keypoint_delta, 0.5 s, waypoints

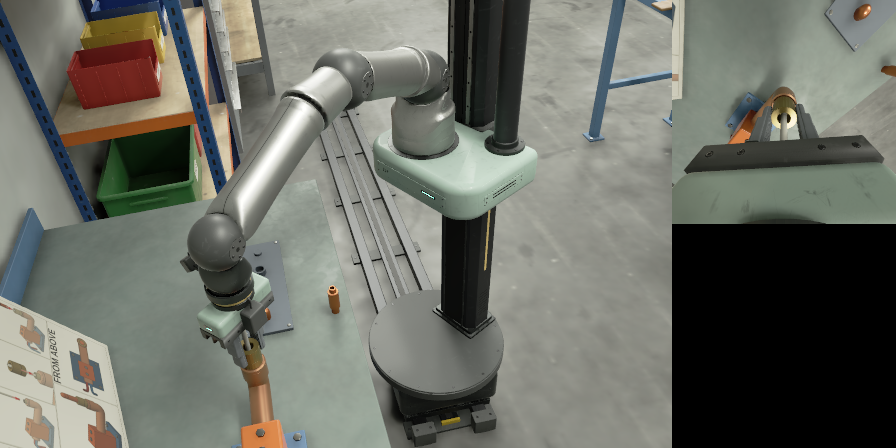R -212 734 616, 0 100 0, 57 0 82, 33. Base. Camera 1731, -6 62 78, 99 10 0

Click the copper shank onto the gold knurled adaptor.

R500498500493500492508500508 B500500500
